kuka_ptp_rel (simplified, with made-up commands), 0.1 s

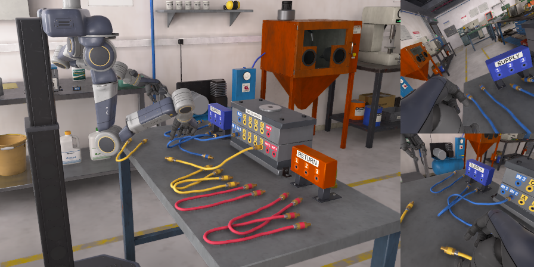R joints 12 6 19 110 49 -114 -32, 349 -185 977, -28 43 -86, 84 54 0, 19, tips 15 23 124, 16 71 126, 6 43 75, -10 40 66, -21 39 60. L joints 98 71 -121 127 3 -36 82, 433 262 1017, 37 -20 -91, -93 -16 -34, 19, tips 15 -23 124, 15 -71 125, 6 -44 74, -10 -40 66, -22 -39 60. Torso joints 679. Base. Camera -145 -1528 1445, 39 87 -31, 91 -40 0

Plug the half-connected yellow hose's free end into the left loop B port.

R: PTP_REL {A1 -0.38, A2 -1.05, A3 -0.33, A4 -0.74, A5 -0.25, A6 1.73, A7 -0.87}
R: GRIP(19.5)
L: GRIP(19.7)
